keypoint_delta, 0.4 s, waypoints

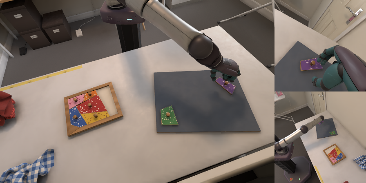R 320 541 410, 14 99 0, 99 -14 -3, 42, tips 15 18 124, 24 75 125, 6 75 125, -10 40 66, -21 39 59. Camera 614, -7 83 55, 100 9 0

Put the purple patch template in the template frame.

R537510505508500498499500502t500500500i500500500m500500500r500501499l501500499
